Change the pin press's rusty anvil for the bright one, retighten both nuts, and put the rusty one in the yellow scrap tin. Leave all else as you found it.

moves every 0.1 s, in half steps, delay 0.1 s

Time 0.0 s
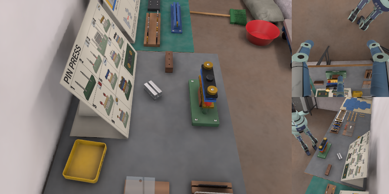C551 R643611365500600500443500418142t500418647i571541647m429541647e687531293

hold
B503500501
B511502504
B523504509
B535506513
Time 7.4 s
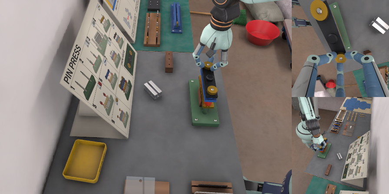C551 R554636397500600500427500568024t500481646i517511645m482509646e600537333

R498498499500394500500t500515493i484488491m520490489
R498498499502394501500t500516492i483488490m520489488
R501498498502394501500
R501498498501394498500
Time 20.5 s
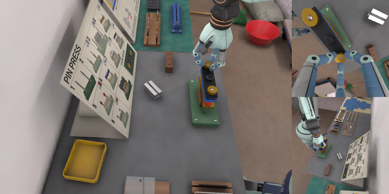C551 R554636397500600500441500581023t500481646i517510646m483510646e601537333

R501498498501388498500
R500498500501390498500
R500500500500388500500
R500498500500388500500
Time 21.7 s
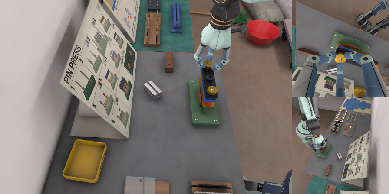C551 R554636397500600500500500400023t500480646i516510645m483509646e601537333

R500498500502412501500t500508497i491493495m511494495
R501498498500454500500t500499500i499500500m500499500
R500500500500508500500t500498500i501501500m498501500
R500500500500566500500t500497500i503502500m497502500
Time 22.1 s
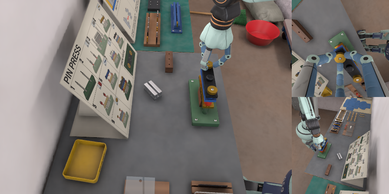C551 R554635397500600500535500406026t500478647i518511646m481510647e601537332

R500500500500600500500t500497500i503502500m497502500
R500500500498612499500
R500500500497610501500m498501500
R500500500500608500500t500499500i502501500
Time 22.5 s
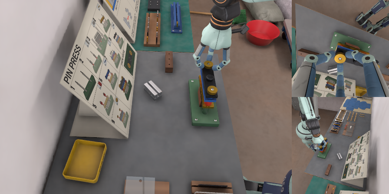C551 R554635397500600500457500410033t500475647i521513646m478512647e601537333

R500500500500608500500t500499500m499501500
R500500500500610500500t500499500
R500500500500610500500t500499500i501500501
R500500500499608502500
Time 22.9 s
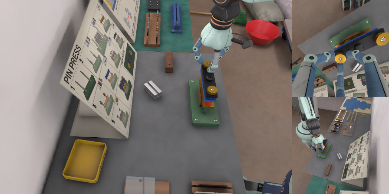C551 R554635397500600500404500471035t500474647i522513646m478513647e601537332

R500500500497610501500
R500500500497612501500
R500500500500612500500
R500500500500610500500
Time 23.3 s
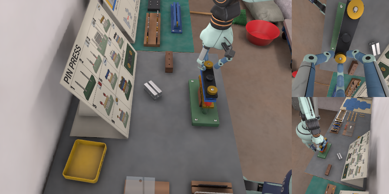C551 R554635397500600500415500552036t500474647i523513647m478513647e601537332

R500500500500608500500
R500500500499610502500
R500500500499610502500
R500500500498610499500
